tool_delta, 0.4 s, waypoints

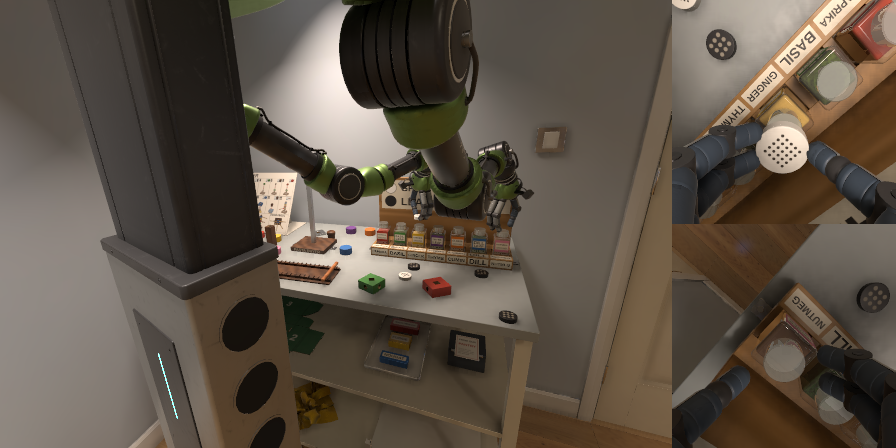R 520 346 946, 0 100 0, -90 0 -43, 51, tips 0 -35 146, 12 33 147, -12 34 147. L 277 326 1051, 0 100 -1, -29 1 96, 33, tips 0 26 145, 12 -24 147, -12 -25 146. Base. Camera 478, -2 31 95, 100 6 0

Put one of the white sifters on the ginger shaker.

R500500500500500500501t500500500i500500500m500500500 L501501524500500500485t500495499i500504499m500505499 B500500500
